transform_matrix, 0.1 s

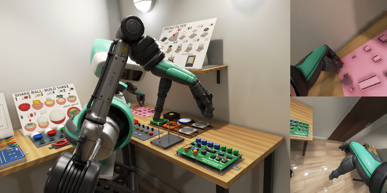R 299 -434 327, 0 -1 -100, 100 0 0, 96, tips 15 -12 123, 21 106 124, 4 106 125, -13 107 122, -28 104 102. L 250 853 29, 4 1 -100, -87 -49 -4, 0, tips 15 -39 125, 16 -55 126, 6 -44 68, -10 -40 60, -21 -40 55. Base. Camera 190 -928 486, 5 98 -21, 99 -7 -9
right matrix: 0.000 1.000 0.000 0.299 1.000 0.000 -0.011 -0.434 -0.011 0.000 -1.000 0.327; gripper: 0.096; thumb: 0.015 -0.012 0.123; index: 0.021 0.106 0.124; middle: 0.004 0.106 0.125; ring: -0.013 0.107 0.122; little: -0.028 0.104 0.102
left matrix: 0.492 -0.870 0.035 0.250 -0.871 -0.491 0.014 0.853 0.005 -0.037 -0.999 0.029; gripper: 0.000; thumb: 0.015 -0.039 0.125; index: 0.016 -0.055 0.126; middle: 0.006 -0.044 0.068; ring: -0.010 -0.040 0.060; little: -0.021 -0.040 0.055
base: 0.000 0.000 0.000

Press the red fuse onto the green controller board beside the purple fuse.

left matrix: 0.492 -0.870 0.035 0.250 -0.871 -0.491 0.014 0.853 0.005 -0.037 -0.999 0.031; thumb: 0.016 -0.046 0.123; index: 0.017 -0.048 0.124; middle: 0.006 -0.044 0.066; ring: -0.010 -0.041 0.059; little: -0.021 -0.040 0.053
